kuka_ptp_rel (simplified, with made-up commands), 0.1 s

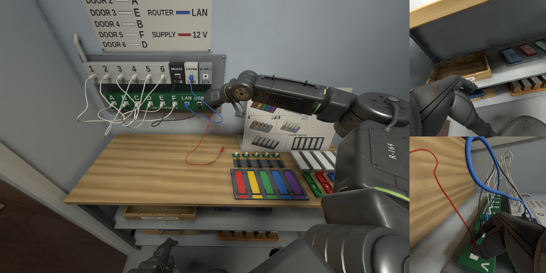R joints 112 65 -105 104 79 -39 -33, 611 -283 1035, 64 -30 -71, 42 91 0, 2, tips 13 28 105, 14 48 105, 5 38 53, -9 35 47, -18 35 43. L joints -29 3 -26 126 0 -69 23, 265 16 661, -23 -32 -92, -97 13 20, 81, tips 13 10 103, 18 -89 104, 3 -90 105, -11 -90 102, -24 -88 86. Torso joints 645. Base. Head -24 40. Camera 130 -36 1325, 70 -31 -64, -41 -91 0

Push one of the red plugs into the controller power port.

R: GRIP(0.0)
